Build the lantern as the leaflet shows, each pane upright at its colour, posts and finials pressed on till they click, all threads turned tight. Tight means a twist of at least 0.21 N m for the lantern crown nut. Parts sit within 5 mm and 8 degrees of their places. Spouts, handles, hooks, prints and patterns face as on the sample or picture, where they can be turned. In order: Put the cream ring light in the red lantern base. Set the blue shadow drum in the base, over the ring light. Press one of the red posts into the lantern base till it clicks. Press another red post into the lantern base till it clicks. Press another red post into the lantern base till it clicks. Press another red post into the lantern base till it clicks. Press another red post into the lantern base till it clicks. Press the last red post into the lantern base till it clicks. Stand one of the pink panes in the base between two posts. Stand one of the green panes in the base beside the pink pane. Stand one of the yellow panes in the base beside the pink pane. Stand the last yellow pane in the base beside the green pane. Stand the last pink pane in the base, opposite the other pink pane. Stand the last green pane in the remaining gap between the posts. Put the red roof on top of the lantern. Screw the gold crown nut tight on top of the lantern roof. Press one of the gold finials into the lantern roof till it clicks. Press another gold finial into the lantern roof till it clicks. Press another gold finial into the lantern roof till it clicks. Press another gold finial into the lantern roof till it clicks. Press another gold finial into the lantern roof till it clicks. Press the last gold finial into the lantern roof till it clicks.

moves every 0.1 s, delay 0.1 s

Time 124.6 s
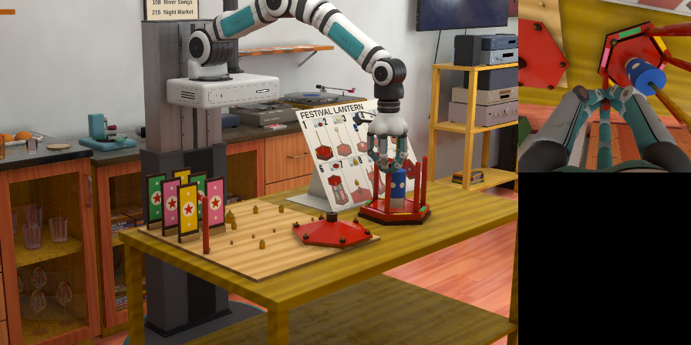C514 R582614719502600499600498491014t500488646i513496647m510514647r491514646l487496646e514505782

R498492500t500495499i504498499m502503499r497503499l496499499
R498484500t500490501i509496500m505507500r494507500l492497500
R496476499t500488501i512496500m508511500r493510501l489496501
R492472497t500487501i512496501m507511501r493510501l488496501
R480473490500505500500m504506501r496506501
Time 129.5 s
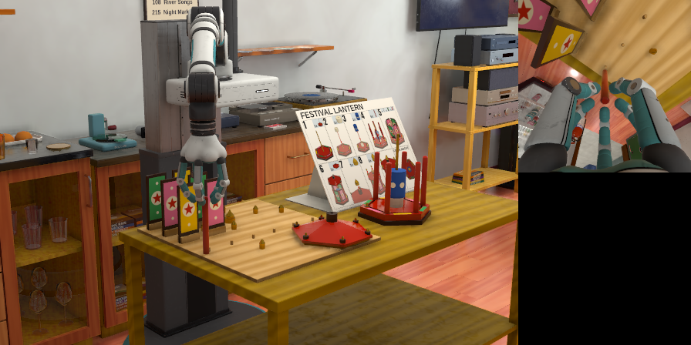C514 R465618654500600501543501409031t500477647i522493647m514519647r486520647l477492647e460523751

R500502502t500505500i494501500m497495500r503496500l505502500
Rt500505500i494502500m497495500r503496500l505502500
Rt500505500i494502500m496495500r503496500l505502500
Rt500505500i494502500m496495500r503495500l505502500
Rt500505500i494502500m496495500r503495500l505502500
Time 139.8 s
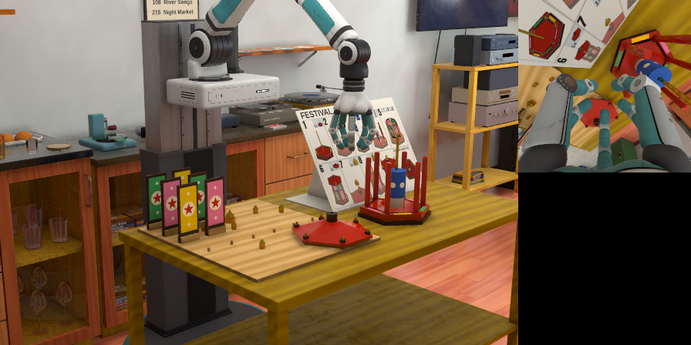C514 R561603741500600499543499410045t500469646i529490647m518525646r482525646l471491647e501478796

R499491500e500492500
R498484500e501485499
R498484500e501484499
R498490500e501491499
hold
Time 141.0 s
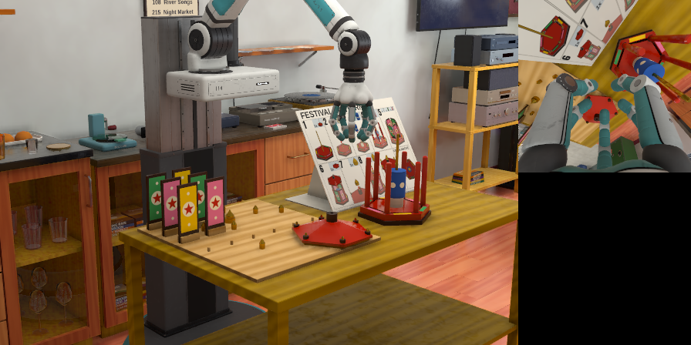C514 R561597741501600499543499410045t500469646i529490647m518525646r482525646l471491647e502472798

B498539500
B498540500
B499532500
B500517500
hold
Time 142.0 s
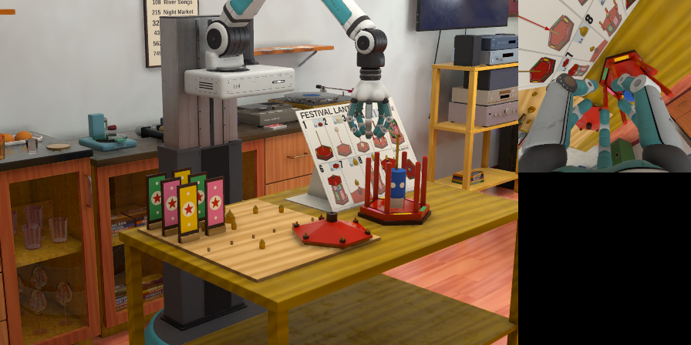C514 R575597754501600499543498410045t500469646i529490647m518525646r482525646l471491647e515472809

hold
hold
Ri501500500r500501500l499500500
Rt500490503i515495504m506508503r494508503l486496503
Rt500470506i544486504m517524506r483524506l466489505
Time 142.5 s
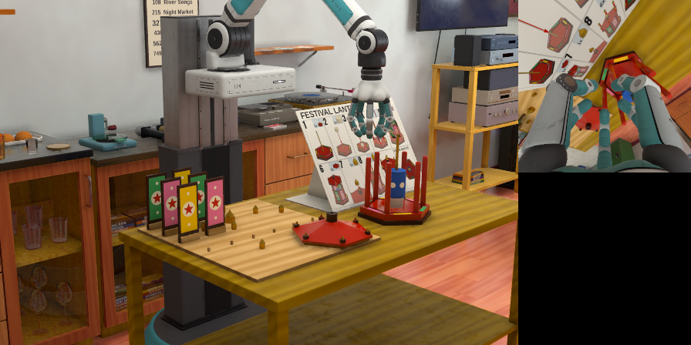C514 R575597754501600499543498410046t500469646i529490647m518525646r482525647l471491647e515472810

Rt500455503i568478492m527537503r472539503l431477491
Rt500453497i562480484m528539497r471539497l435479484
Rt500468494i537488484m520527494r480527494l458486484
Ri517495489l483494490
Ri508498493l489496491
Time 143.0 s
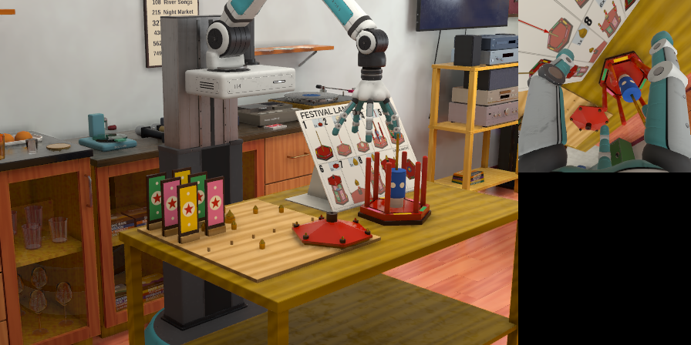C514 R575597754501600499543498410157t500412647i603466638m551569648r449570648l398467638e515472810

Rt500499500i509497492l491497492
Rl493498494
R499497500t500507500m498498500r501498500
R498491500t500511500m496495500r503496500
R494483498t500511500m495493500r505493500
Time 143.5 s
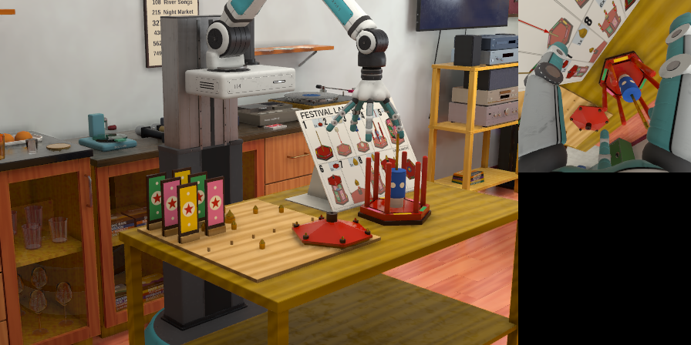C514 R575596754501600499543498410158t500414647i612463629m552571647r448571647l388463629e514471810

R486475494500499500500t500509500m494492500r506492500
R477470488500498500500t500507500m494492500r506492500
R466474481500497500500t500505500m494492500r506492500
R458480476500496500500t500504500m494491500r506492500
R455487474501496500500t500505500m493491500r506492500
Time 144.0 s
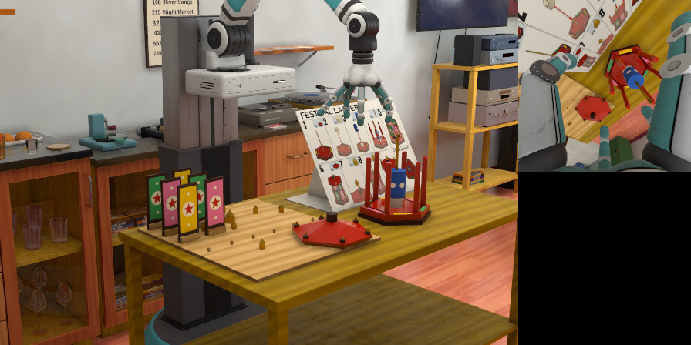C514 R563584748501600498546498411130t500427647i613463629m543559647r457559647l387463629e504464812

R454492474501496501500t500506500m493491500r506492500
R453497473500496501500t500507500m493491500r506492500
R453499473499496500500t500507500m493491500r506491500
R453502474500496500500t500507500m493490500r506491500
R453504474500496501500t500508500m493490500r507491500
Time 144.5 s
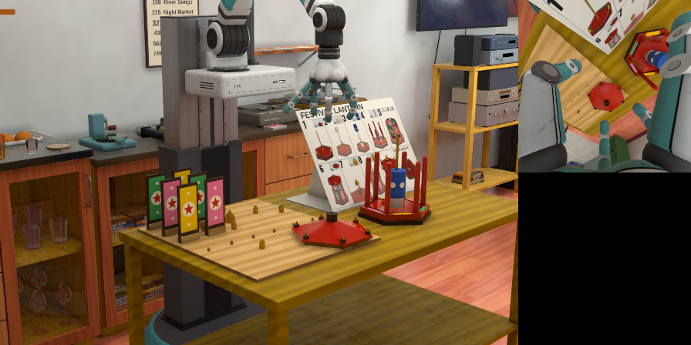C514 R538581733501600499553499415102t500437647i613463629m533545647r466547647l387463629e494463807

R453506473500497501500t500508500m493490500r507491500
R453506473500497501500t500508500m493490500r507491500
R454508474500496500500t500509500m493490500r507490500
R454510475499496500500t500510500m493491500r507490500
R454511475499497501500t500511500m493491500r507490500
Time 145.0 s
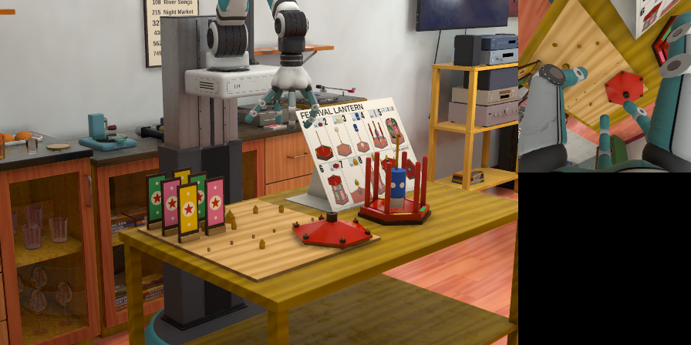C514 R513585718501600500559499419070t500450647i613463629m522530647r476533647l387463629e485467798

R455512475500497501500t500511499r507490499
R456514475500497500500t500511499m497495499r504495499
R456515475499497500500t500511500m497496500r504495500
R456516475499497501500t500511500m498497500r503496500
R457518476500497501500t500503500m499499500r501499500
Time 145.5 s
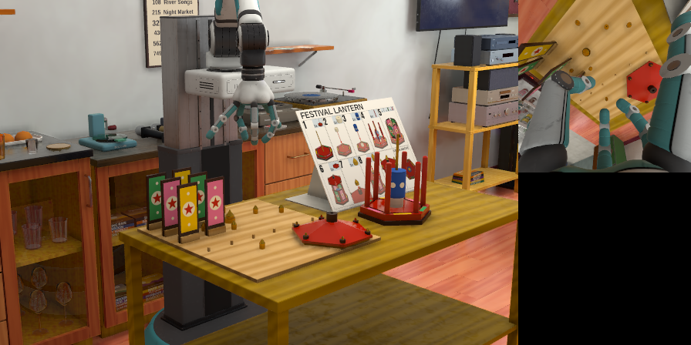C514 R488593703501600500564500423043t500467647i613463629m516522647r483523647l387463629e476475786

R461520479500497500500t500506497i498501502m496494497r505493497l502501502
R467520482499498500500t500502500i500501500m500499500r501499500l499500500
R475518487t500501500i501500500m500499500r500499500
R482516491t500507498i498501502m496495498r503495498l503501502
R489513495t500516492i495501505m492489493r508489493l505502505
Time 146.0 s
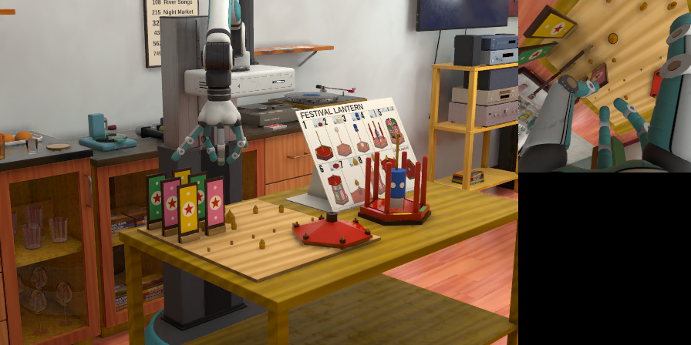C514 R470604693501600500567500426034t500472646i613464629m514519646r486519646l387463629e469486777

R494510498t500501501i500499500m501502501r499502501l499499499
R498506500i502499498l496499496
R499503501
Rl498499498
hold
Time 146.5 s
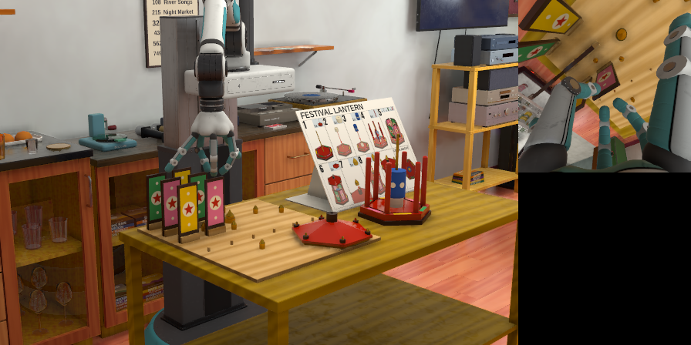C514 R467609691500600500567500425033t500475646i612463630m514519646r486520647l388464630e468489776

hold
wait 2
R501499502
R502499503
hold
hold
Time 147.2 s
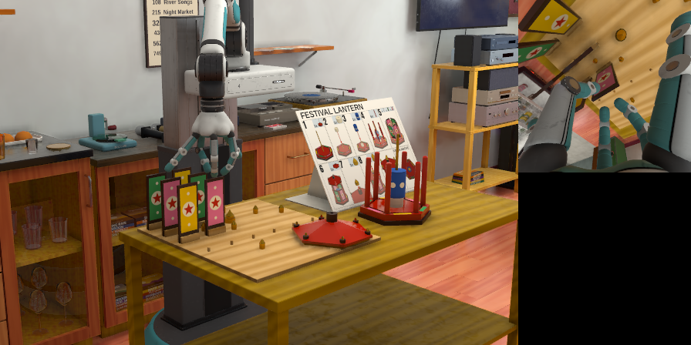C514 R468609691500600500567500425034t500475647i613463629m514520647r485520647l387463629e469488776

R500499501
hold
R500502501t500503500m498497500r502497500
R500508501t500505500m497496500r503496500
R500514502t500505500m497496500r503496500
R500517501t500505500m497496500r503495500
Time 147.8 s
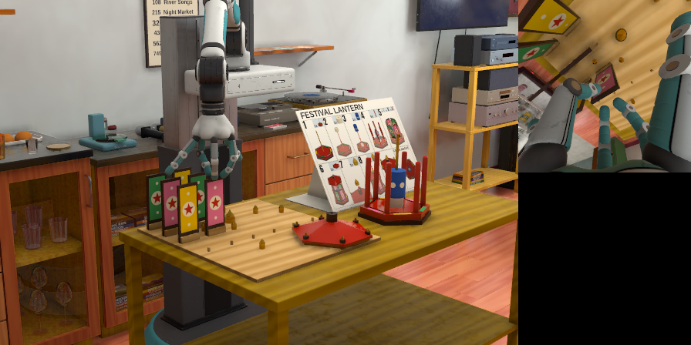C514 R468613691500600500567500425026t500479647i613463629m512517647r487517647l387463629e469491775

R500515501t500505500m497496500r503495500
R500510502t500505500m497496500r504495500
R500505502t500505500m497495500r504495500
Rt500505500m496495499r504495499
Rt500505500m496495499r504495499
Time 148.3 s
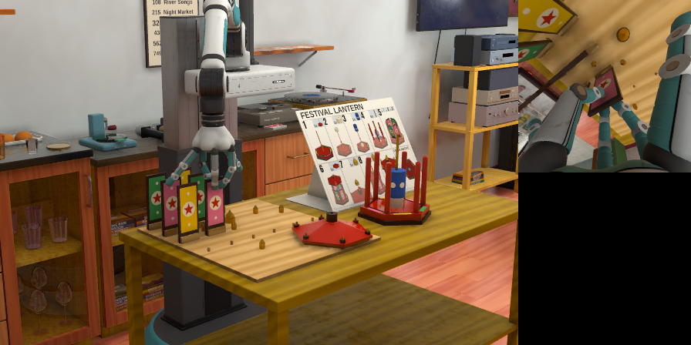C514 R468618691500600500567500425011t500487647i613463629m508511647r492510647l387463629e469494773

R500499501t500505500m496495500r504495500
Rt500505500r504495500
Rt500501500m497496501r502499499
Rt500506496i498501501m496495496r504495495
Rt500512492i494502505m493491492r507491492l504501503
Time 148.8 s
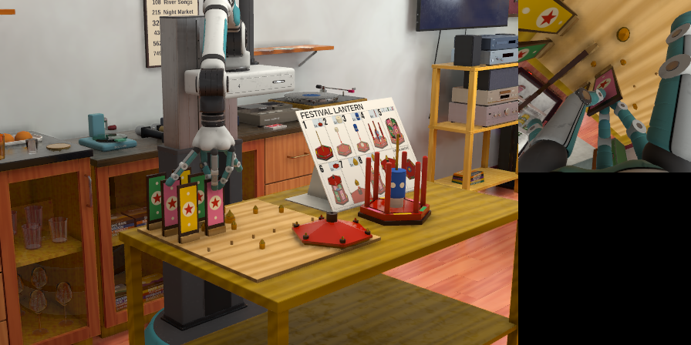C514 R468618691500600500567500425005t500489647i612464630m507508649r494508648l387463629e469494773

Rt500516489i494502505m491488489r510488490l506502506
Ri494502505m491489490l506502505
Rt500515491i494502505r509488491l506502505
Rt500514491i494502504l506502505
Ri494502504l506502505
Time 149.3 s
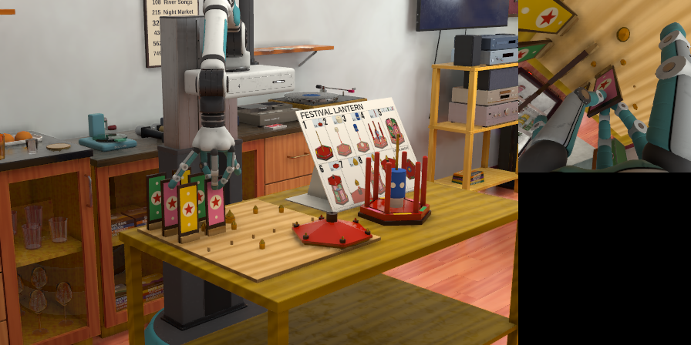C514 R468618691500600500567500425003t500491646i603467637m506507647r494507647l396466636e469494773

R500497501i494502504m491489492l506502504
R500495501i493502504l504502503
R500492501i493502504
R500486502i493502504r509487491l503501502
R501477502i495502503l502501501
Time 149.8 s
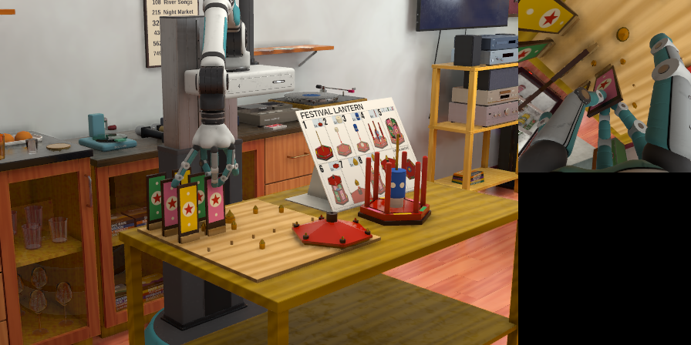C514 R468615691500600500567500425003t500491646i593470643m506508647r494507647l401468641e469492774

R507469504500502500500
R518463509501507500500i497501501l501500500
R528461513500512500500l503501501
R535463517500515500500
R539467520501517500500m491490492r510487490l504501502
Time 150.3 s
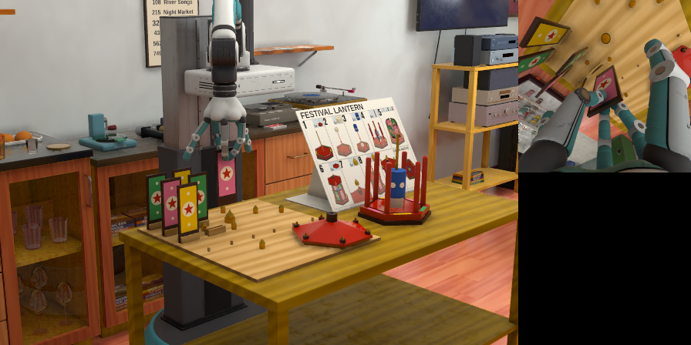C514 R479596696500600500554500416003t500491646i589471645m506508647r494507647l406470643e474479783

R540470521501517500500l505502502
R541472521500517500500
R542474522500517500500
R542476523500517499500
R542477523500516499500
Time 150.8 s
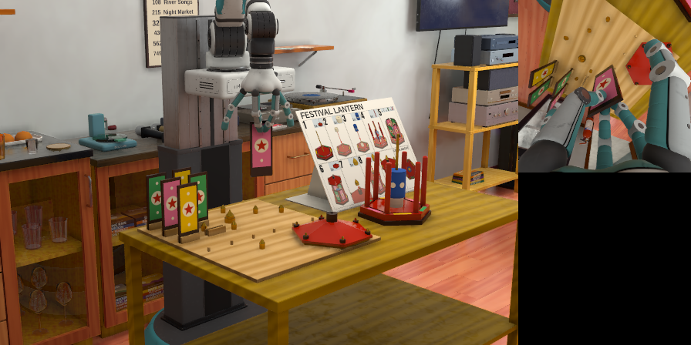C514 R502582708500600499523500403003t500491646i589471645m506508647r495507647l411471645e483468795

R542478524501516500500
R543479524501516500500
R543480524500516499500
R544480524500516499500
R544481524501516499500
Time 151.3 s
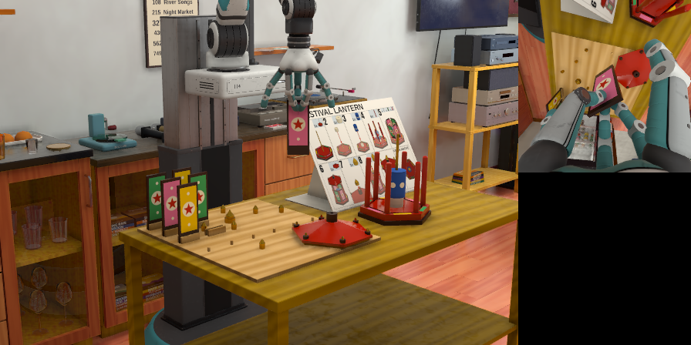C514 R527570721500600500493500400003t500491646i589471645m506508647r495507647l411471645e490463805

R544483523500517500500t501515491m492491493r509486490
R544484523500517500500
R545484523500516499500
R545485523501516499500
R546487521500517499500
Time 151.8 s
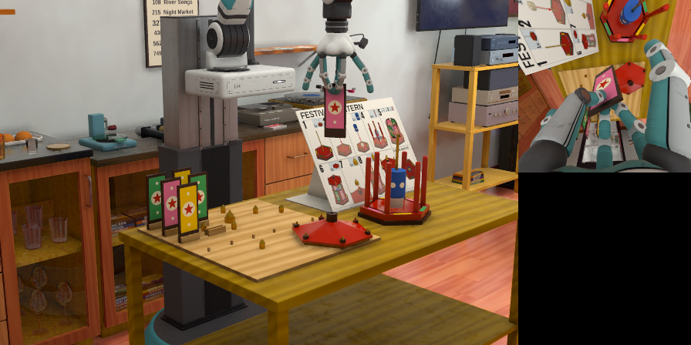C514 R552562734500600500462500408002t500491646i589471645m507508647r495507647l411471645e498462811

R547489520500518500500
R548489519500518500500
R548492518500517499500
R548495516500518499500
R549499513501518499500
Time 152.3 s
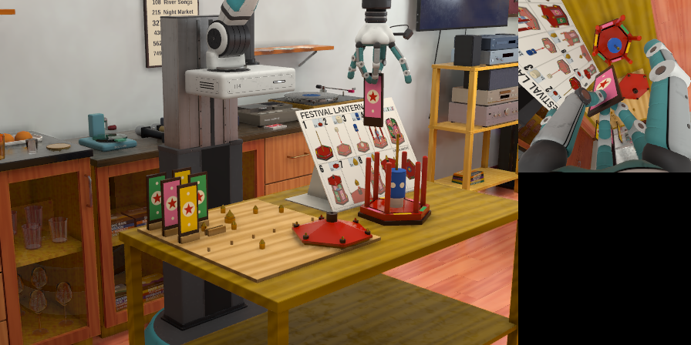C514 R580557744499600500433499426002t500491646i589471645m507508647r495507647l411471645e509467812

R550504510501518499500
R546512507500515499500
R538521504500510499500
R527525501500505499500t501515490m492492494r509485489
R516525500
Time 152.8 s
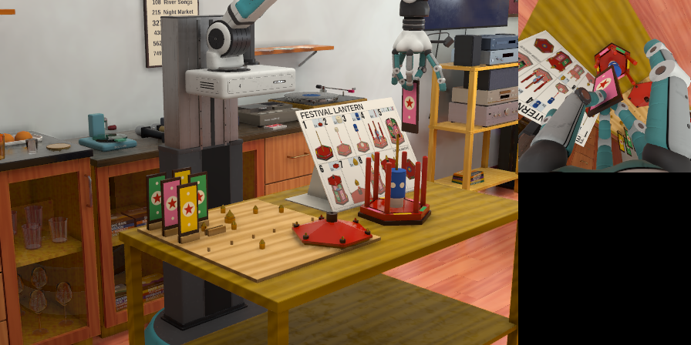C514 R603566747499600501417500443002t500491646i589471645m506508647r495507647l411471645e525481808

R507521500
R502516501
R499511500
R499506500
R498503500
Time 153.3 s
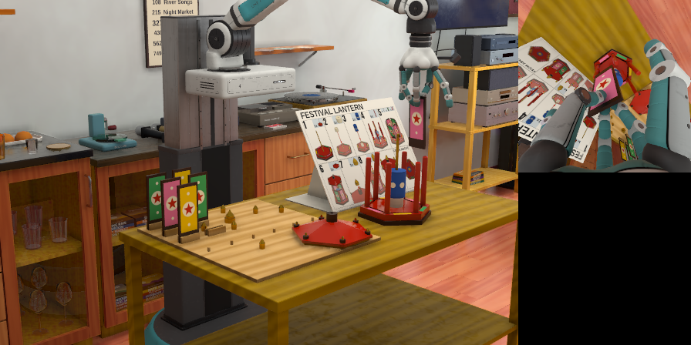C514 R606574747500600500417500444003t500491646i589471645m506508647r495507647l411471645e527485807

hold
hold
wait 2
Rt501515490m493492494r510485488
Rt501515490
R497498499t501515490
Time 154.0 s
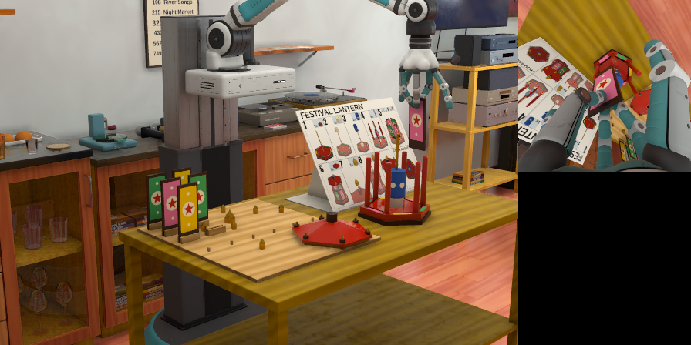C514 R606575747500600500418500443002t500491646i589471645m507508647r495507647l411471645e527485807

Rt501515490
Rt501515490
R498499500t501515490
Rt502515490
Rt502516489i501500500r510484487
R498503500499500501500t502526479i503499499m486483486r516476478l497499499
R499509500498500503500t502535466m480474475r521469466
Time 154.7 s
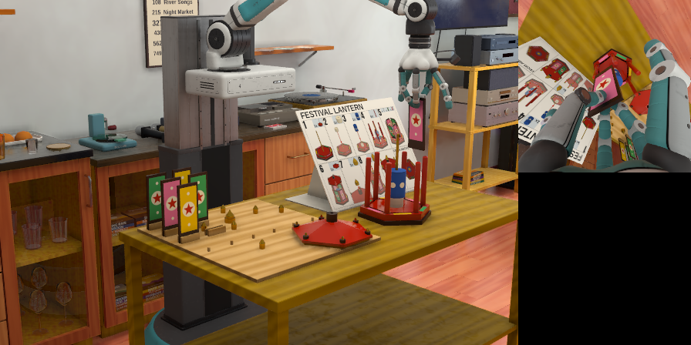C514 R605575747500600500418500443002t500492646i589471645m507508647r495507646l411471645e527485807

R499521500498500503500t502535467i501500500l499499500
R499535500t502534468i499500501l501500501
R498545500t502534468r521468466l502500501
R498548500t502534468
R498544500t502534468i499501500
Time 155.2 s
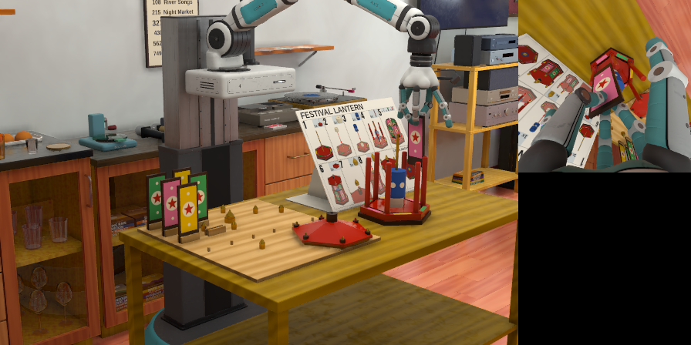C514 R606593746496600498418496444001t500493645i590471645m506508647r496508646l410471645e532493804

R498537501t502534468r521468465
R498527501t502534468i499500500
R499519500t502534468
R499513500t502534468
R498508500t502534468
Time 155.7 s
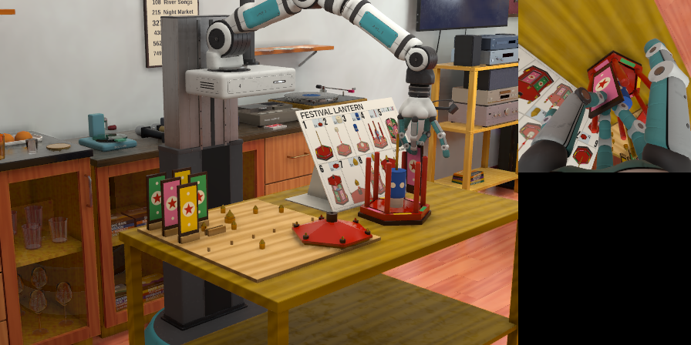C514 R606610747496600498418496444001t500493645i589471645m506508647r496507646l410471645e535501802

R498503500t502534468
Rt502534468
Rt502534469
Rt502533469
Rt503533469
R499499501500500501500t503534469
R500499501499500502500t503534469
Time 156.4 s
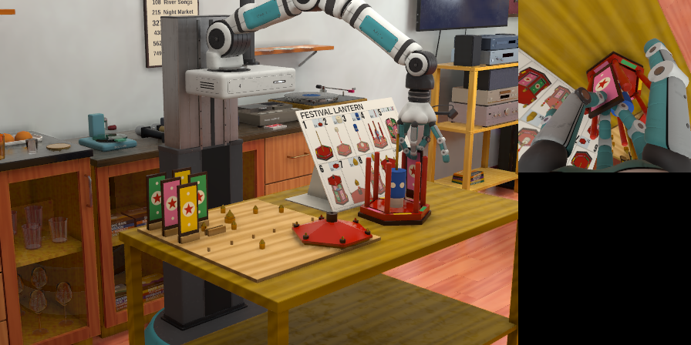C514 R606612747496600498418496444001t500493645i589471645m506508647r496507646l410471645e535501802

R500499501498501502500t503533469
R499499501498501502500t503533468r521467464
R499499501498500502500t503533469m480475476
R498499500t503533469
R498499500500500500500t503533469
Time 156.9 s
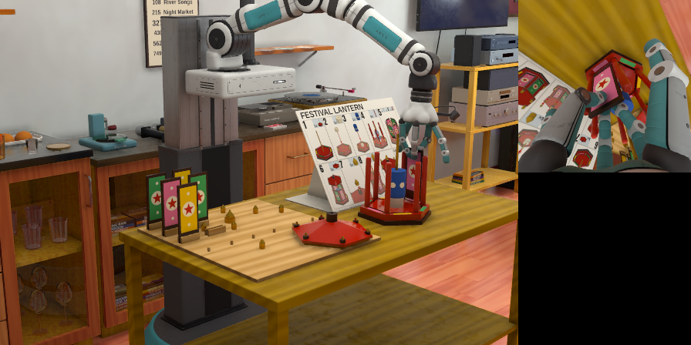C514 R606612747492600495417491444001t500493645i589471645m506508647r496507646l410471645e536502803

Rt503533469
Rt503533469
Rt503533469
Rt503533469
R498500500t503533469
R498502500t503533469
R498504500t503533469r521467463
R499504500t503533469
